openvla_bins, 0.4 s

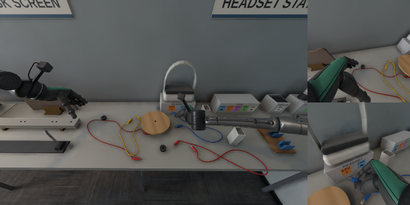R 131 65 634, -48 31 82, 70 -43 57, 2, tips 15 34 124, 16 57 125, 7 45 63, -10 42 56, -22 41 51. L -319 25 494, 49 73 48, 18 46 -87, 96, tips 15 12 123, 21 -106 124, 4 -106 125, -13 -107 122, -28 -104 102. Base. Head 0 35. Camera 521, 0 -75 -66

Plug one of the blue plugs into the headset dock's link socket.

135 126 124 96 127 171 0 128 128 128 128 128 128 128 128 128 128 128 128 128 128 128 128 128 128 128 128 128 255 128 128 128 128 128 128 128 128 128 128 128 128 128 128 128 128 128 128 128 128
